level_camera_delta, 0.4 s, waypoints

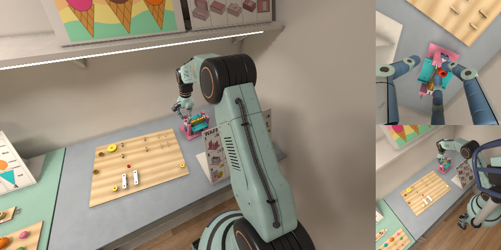R -12 562 600, 0 100 -1, -38 1 92, 35, tips 0 -45 147, 15 7 150, -14 6 149. Base. Camera 754, 0 72 69, 100 0 0

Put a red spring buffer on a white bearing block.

R510542529501486500485t500500500i494499498m506499498 B500500500
